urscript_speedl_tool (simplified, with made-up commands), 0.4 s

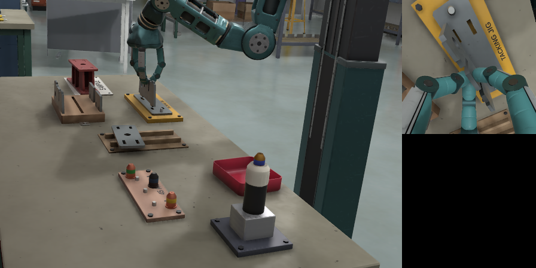R -123 374 1474, 5 100 2, 79 -3 -62, 1, tips 0 -6 151, 12 7 153, -6 3 149. Base. Camera 461, 3 33 94, 100 -8 0

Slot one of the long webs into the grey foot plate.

speedl(in_tool([0.003, -0.002, 0.017, -0.03, -0.03, 0.00]), a=5)
rq_move(231)
set_thumb([0.000, 0.000, 0.000])
set_index([0.000, 0.000, 0.000])
set_middle([0.000, 0.000, 0.000])
set_base([0.000, 0.000, 0.000])
